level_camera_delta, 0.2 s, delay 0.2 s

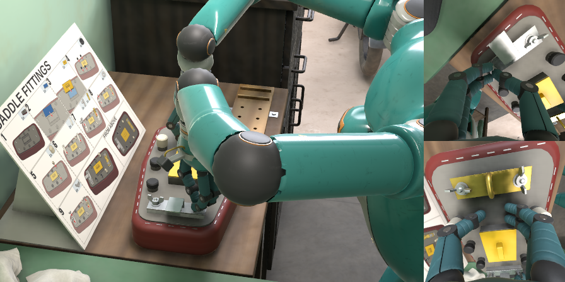R -24 833 1228, 0 100 0, 97 0 -25, 32, tips 0 -24 144, 12 25 145, -12 25 145. L -17 816 1019, 0 100 1, -60 -1 80, 0, tips 0 4 142, 12 -9 145, -12 -7 146. Base. Camera 912, 1 56 83, 100 -1 0

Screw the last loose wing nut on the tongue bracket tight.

R501509502500500499507t500496501i500502502m500502502 L499500501499551500501t500473481i500525486m500527484 B500500500
